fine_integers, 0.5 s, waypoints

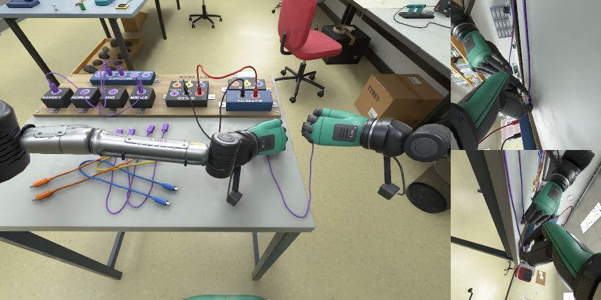R 530 -215 41, 83 3 -56, -1 100 4, 3, tips 14 34 124, 16 58 126, 7 45 63, -10 43 57, -22 42 52. L 534 -104 10, 84 -2 -54, 0 100 -5, 10, tips 13 -29 124, 15 -65 126, 7 -44 74, -10 -40 66, -22 -39 59. Base. Head 0 40. Camera 161 0 400, 64 0 -77, 0 -100 0
52988,-21532,4080,81,21651,476,266,1390,3386,12450,1574,5805,12638,655,4499,6344,-1047,4265,5681,-2209,4171,5171,53440,-10365,963,-286,21458,-493,1031,1257,-2900,12434,1507,-6472,12559,668,-4388,7424,-955,-4004,6567,-2161,-3913,5927,0,0,0,5,6967

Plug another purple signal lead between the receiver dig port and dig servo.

53054,-21550,4046,83,21658,480,0,1545,4363,12175,1730,4766,12321,653,4501,6359,-1055,4273,5678,-2202,4165,5176,53532,-10316,581,-275,21523,-467,0,1522,-3537,12440,1606,-5634,12555,664,-4393,7438,-962,-3989,6548,-2113,-3894,5878,3,-15,-2,31,6955
